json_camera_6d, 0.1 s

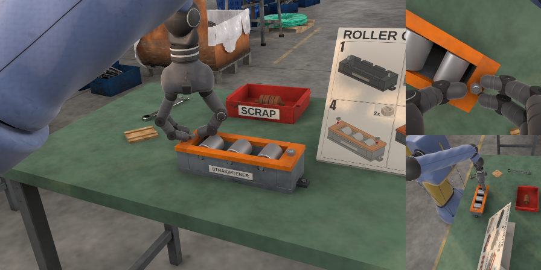R -22 4 917, 8 90 42, -100 5 7, 17, tips 0 -21 158, 15 19 160, -15 18 160. Base. Camera 1306, -8 -90 -42
{"arm": {"position": [-0.022, 0.004, 0.917], "rotation": [-0.039, 0.424, -0.905, -0.996, 0.055, 0.069], "gripper": 0.017, "thumb": [0.000, -0.021, 0.158], "index": [0.015, 0.019, 0.160], "middle": [-0.015, 0.018, 0.160]}, "base": [0.000, 0.000, 0.000]}

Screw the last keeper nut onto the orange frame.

{"arm": {"position": [-0.022, 0.003, 0.918], "rotation": [0.379, 0.360, -0.852, -0.922, 0.225, -0.315], "gripper": 0.017, "thumb": [0.000, -0.021, 0.158], "index": [0.015, 0.019, 0.160], "middle": [-0.015, 0.018, 0.160]}, "base": [0.000, 0.000, 0.000]}
